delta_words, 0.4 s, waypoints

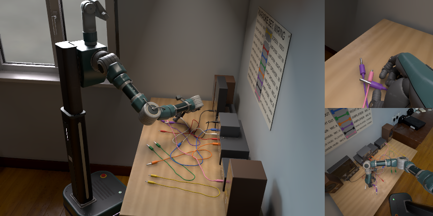R 87 946 1667, -50 87 -7, -14 0 99, 13, tips 17 27 106, 17 67 108, 7 44 74, -10 41 66, -22 39 60. Base. Camera 1767, 1 46 89, 100 -2 0

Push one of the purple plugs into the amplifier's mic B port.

R left 3 down 45 away 11 ccw 2 tipleft 3t500500500i500501500m500500499r500500500l500500500 B500500500
